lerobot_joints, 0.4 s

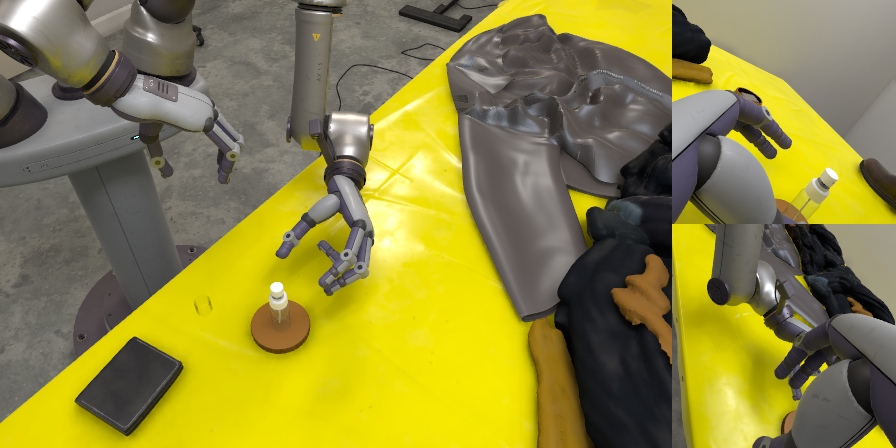R joints -35 38 91 8 33 -42, 488 80 203, 0 0 -100, 37 93 0, 58, tips 17 14 137, 26 89 138, 5 89 138, -15 89 133. L joints 14 52 112 -52 -57 69, 640 164 93, 26 -91 -33, -97 -23 -11, 75, tips 16 -6 137, 27 -97 138, 6 -98 138, -11 -31 88. Camera 1065 -52 684, -58 36 -73, 53 85 0
{"right_j1.pos": -34.8, "right_j2.pos": 37.7, "right_j3.pos": 90.9, "right_j4.pos": 8.3, "right_j5.pos": 32.7, "right_j6.pos": -42.0, "right_grip.pos": 55, "right_thumb_x.pos": 16.8, "right_thumb_y.pos": 14.2, "right_thumb_z.pos": 136.7, "right_index_x.pos": 25.9, "right_index_y.pos": 88.6, "right_index_z.pos": 137.8, "right_middle_x.pos": 5.5, "right_middle_y.pos": 89.0, "right_middle_z.pos": 137.9, "right_ring_x.pos": -15.2, "right_ring_y.pos": 89.3, "right_ring_z.pos": 133.5, "left_j1.pos": 14.2, "left_j2.pos": 51.9, "left_j3.pos": 112.3, "left_j4.pos": -52.2, "left_j5.pos": -57.0, "left_j6.pos": 69.4, "left_grip.pos": 71, "left_thumb_x.pos": 15.9, "left_thumb_y.pos": -5.5, "left_thumb_z.pos": 136.7, "left_index_x.pos": 26.7, "left_index_y.pos": -97.0, "left_index_z.pos": 138.2, "left_middle_x.pos": 5.5, "left_middle_y.pos": -97.6, "left_middle_z.pos": 138.2, "left_ring_x.pos": -10.9, "left_ring_y.pos": -30.7, "left_ring_z.pos": 87.9}

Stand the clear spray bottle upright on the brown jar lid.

{"right_j1.pos": -34.9, "right_j2.pos": 37.7, "right_j3.pos": 90.9, "right_j4.pos": 8.2, "right_j5.pos": 32.7, "right_j6.pos": -41.9, "right_grip.pos": 55, "right_thumb_x.pos": 16.8, "right_thumb_y.pos": 14.3, "right_thumb_z.pos": 136.7, "right_index_x.pos": 26.0, "right_index_y.pos": 88.4, "right_index_z.pos": 137.8, "right_middle_x.pos": 5.5, "right_middle_y.pos": 88.9, "right_middle_z.pos": 137.9, "right_ring_x.pos": -15.1, "right_ring_y.pos": 89.4, "right_ring_z.pos": 133.4, "left_j1.pos": 18.0, "left_j2.pos": 45.2, "left_j3.pos": 114.3, "left_j4.pos": -58.9, "left_j5.pos": -55.3, "left_j6.pos": 75.0, "left_grip.pos": 72, "left_thumb_x.pos": 16.0, "left_thumb_y.pos": -5.6, "left_thumb_z.pos": 136.7, "left_index_x.pos": 26.9, "left_index_y.pos": -97.1, "left_index_z.pos": 138.1, "left_middle_x.pos": 5.5, "left_middle_y.pos": -97.9, "left_middle_z.pos": 138.2, "left_ring_x.pos": -10.9, "left_ring_y.pos": -30.6, "left_ring_z.pos": 87.1}
